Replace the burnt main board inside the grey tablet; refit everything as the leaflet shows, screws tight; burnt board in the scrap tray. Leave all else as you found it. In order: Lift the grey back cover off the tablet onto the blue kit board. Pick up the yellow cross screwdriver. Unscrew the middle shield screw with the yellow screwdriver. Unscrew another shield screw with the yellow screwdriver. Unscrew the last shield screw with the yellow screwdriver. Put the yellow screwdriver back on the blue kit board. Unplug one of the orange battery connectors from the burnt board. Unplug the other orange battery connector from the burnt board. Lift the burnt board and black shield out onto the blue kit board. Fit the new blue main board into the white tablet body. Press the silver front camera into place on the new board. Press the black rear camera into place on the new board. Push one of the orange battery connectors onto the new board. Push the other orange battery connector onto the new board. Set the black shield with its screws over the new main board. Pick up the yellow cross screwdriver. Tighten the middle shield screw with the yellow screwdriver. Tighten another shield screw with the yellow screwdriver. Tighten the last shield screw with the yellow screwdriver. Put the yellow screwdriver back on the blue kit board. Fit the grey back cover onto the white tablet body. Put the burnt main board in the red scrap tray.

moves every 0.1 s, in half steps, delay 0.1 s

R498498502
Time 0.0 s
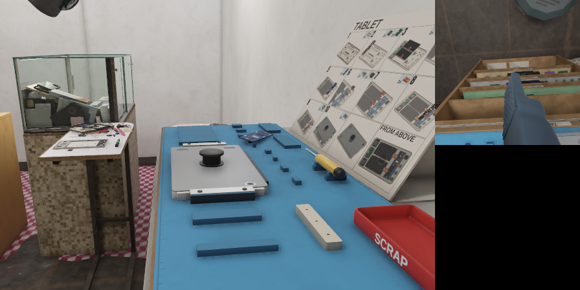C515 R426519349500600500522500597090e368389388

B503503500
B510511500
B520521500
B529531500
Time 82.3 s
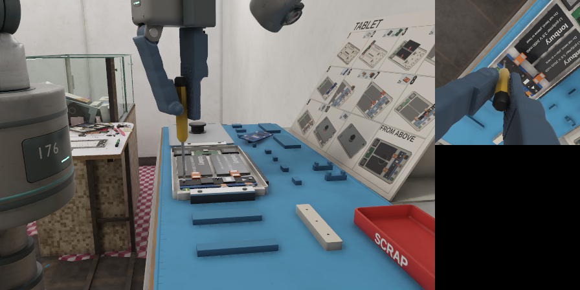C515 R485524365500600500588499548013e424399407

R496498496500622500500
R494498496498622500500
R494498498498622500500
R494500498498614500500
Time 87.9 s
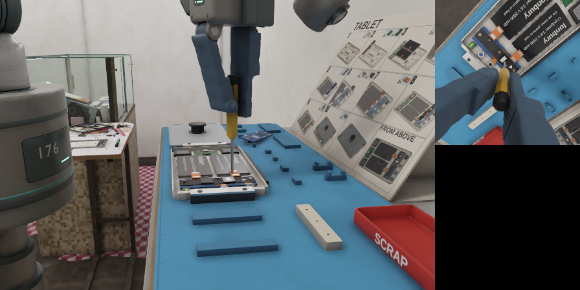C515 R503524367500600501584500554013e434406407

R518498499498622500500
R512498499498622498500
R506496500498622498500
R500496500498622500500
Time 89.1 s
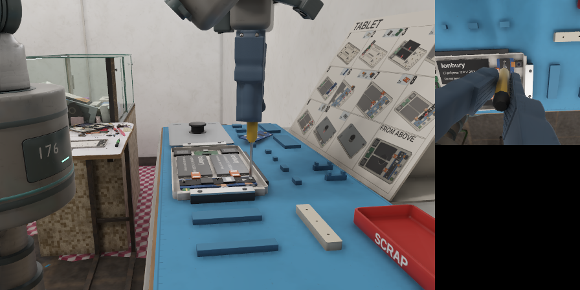C515 R506525366500600500480500402013e436408407

R498498502
R498504502500502500500
R498508502500494500500
R502506502500452500500
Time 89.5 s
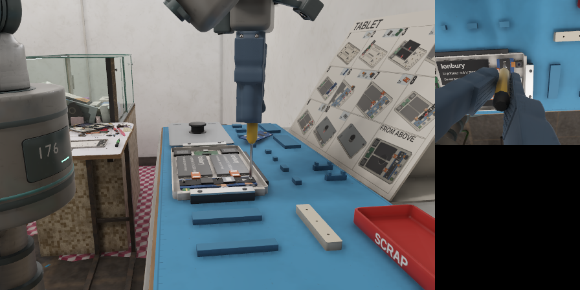C515 R506526366500600500479500402013e436408406

R504504500500408498500
R506504502500384498500
R506504502500380498500
R506504504498378498500
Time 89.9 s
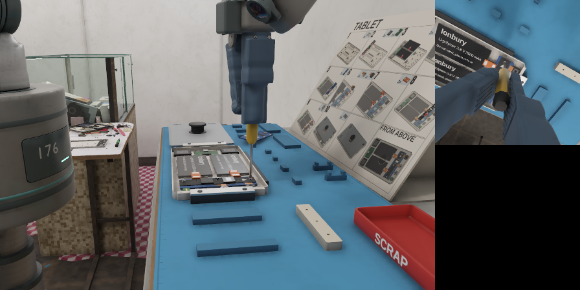C515 R507526366500600500543500410013e437409406

R504504506500378498500
R503504508500378498500
R503504508500380498500
R501504508500380498500
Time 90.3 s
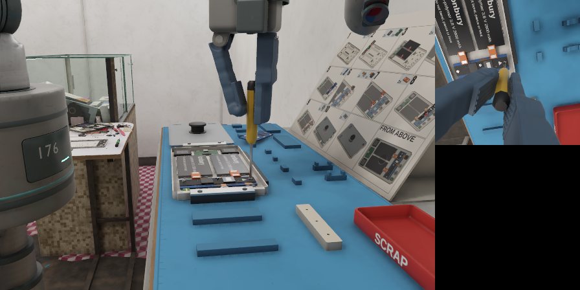C515 R508526367500600500597500476013e438410406

R501504508500380500500
R499504508500378500500
R497504508500378500500
R497504508500378498500
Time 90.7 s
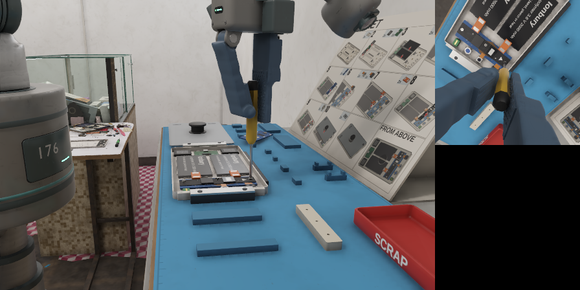C515 R508526368500600500581500559013e438410407

R494504506500380500500
R494504506500380500500
R494504504500378500500
R492504503500378500500
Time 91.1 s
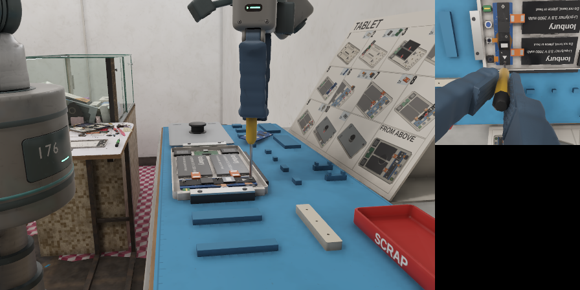C515 R507525369500600500507500600013e437409407

R492504503500378500500
R492504501500380500500
R494504500498380500500
R494504498498380500500
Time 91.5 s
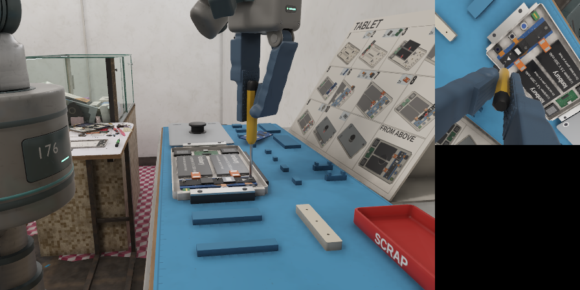C515 R506525369500600501428500569013e437408407

R494504498498378500500
R496504496500378498500
R498504496500378498500
R500504496498380500500
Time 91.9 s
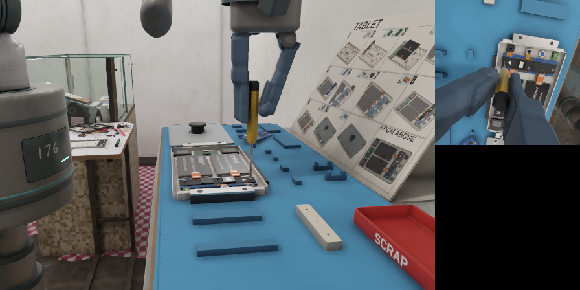C515 R505525368500600501401500489013e436408407

R500504496498388498500
R500504498498428498500
R500504500498472498500
hold
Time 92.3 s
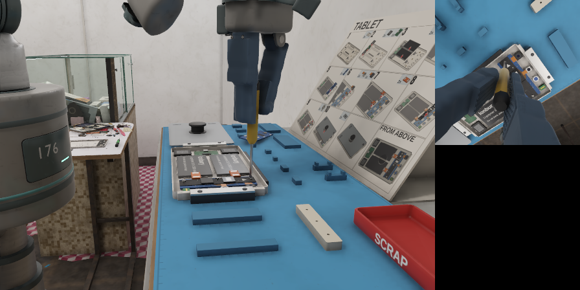C515 R505525367500600501427500432012e436408406

hold
R498496502
R498490502500504498500
R498488504500530498500
R496490506500562500500
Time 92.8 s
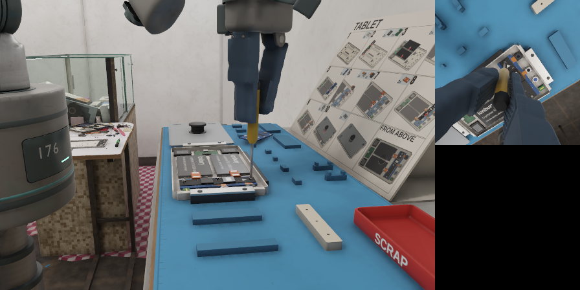C515 R505525367500600500427500432012e436408407

R499496508500592500500
R499498508500610500500
R501498508500620500500
R501496508502622500500
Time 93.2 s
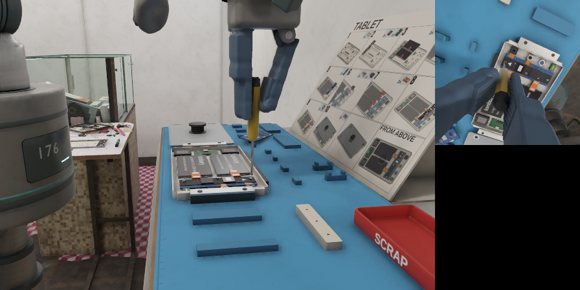C515 R505524368500600500403500476012e436407408

R503496508502622500500
R504498506500622500500
R506498506500622500500
R506498504500622498500
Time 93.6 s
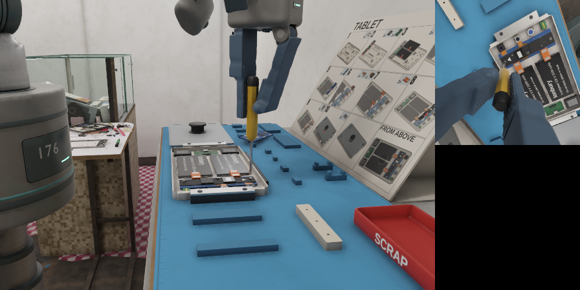C515 R506524369500600500427500569012e436407408

R504496502500622498500
R504496500500622498500
R504496498500622498500
R502498498500622500500
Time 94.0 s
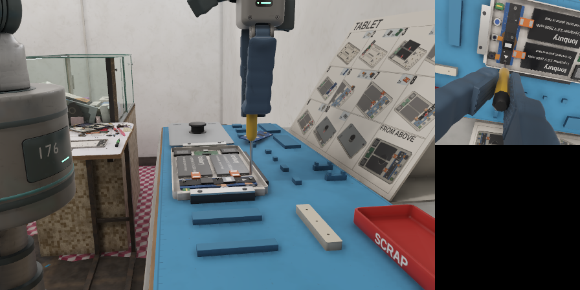C515 R508524369500600500508500600012e437408408

R500498498500622500500
R500498496500622498500
R500496496500622498500
R498496496500622500500
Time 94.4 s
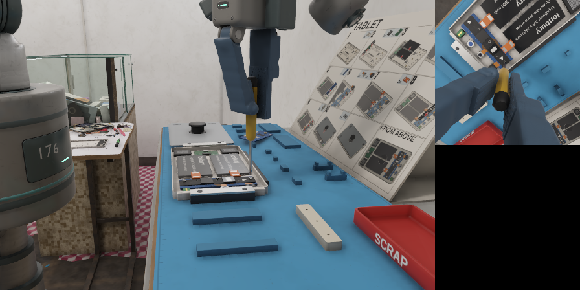C515 R508524368500600500583500556012e437409407

R496496496498622500500
R494498496498622500500
R494498496500622500500
R494500498500614500500
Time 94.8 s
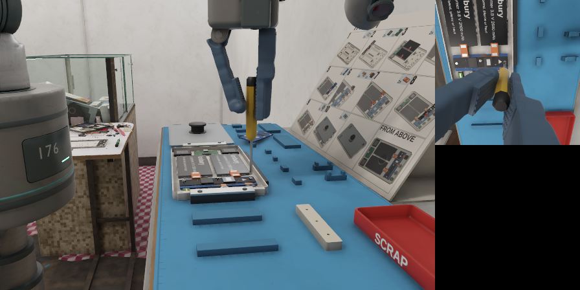C515 R508524367501600500596499470013e437409407

R496502500500572500500
R496502502498528502500
R498504502
R500506502500492500500
